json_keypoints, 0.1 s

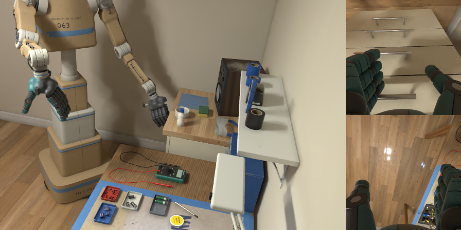R 701 -344 1130, -1 0 -100, 54 84 0, 156, tips 0 -96 181, 43 93 184, 14 93 184, -14 93 184, -43 93 184. L 464 523 721, 37 38 -85, -70 71 1, 101, tips 0 65 181, 43 -61 183, 14 -61 183, -14 -61 183, -43 -61 183. Camera 2115 -657 1973, -69 51 -52, 55 83 9
{"right": {"points": [701.7, -344.1, 1250.2, 653.4, -417.8, 1130.2, 748.9, -269.5, 1130.2], "thumb": [0.0, -95.8, 180.6], "index": [42.7, 92.9, 183.6], "middle": [14.2, 92.9, 183.6], "ring": [-14.2, 92.9, 183.6], "little": [-42.7, 92.9, 183.6]}, "left": {"points": [419.0, 477.2, 822.7, 421.2, 565.5, 721.5, 505.8, 479.6, 720.2], "thumb": [0.0, 65.0, 180.6], "index": [42.7, -61.4, 183.4], "middle": [14.2, -61.4, 183.4], "ring": [-14.2, -61.4, 183.4], "little": [-42.7, -61.4, 183.4]}}

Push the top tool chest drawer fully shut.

{"right": {"points": [703.1, -342.8, 1250.0, 654.6, -416.5, 1130.0, 750.0, -268.2, 1129.9], "index": [42.7, 92.8, 183.7], "middle": [14.2, 92.8, 183.7], "ring": [-14.2, 92.8, 183.7], "little": [-42.7, 92.8, 183.7]}, "left": {"points": [419.9, 475.5, 823.2, 420.4, 563.4, 721.6, 506.5, 478.7, 720.6], "thumb": [0.0, 65.1, 180.6], "index": [42.7, -60.9, 183.4], "middle": [14.2, -60.9, 183.4], "ring": [-14.2, -60.9, 183.4], "little": [-42.7, -60.9, 183.4]}}
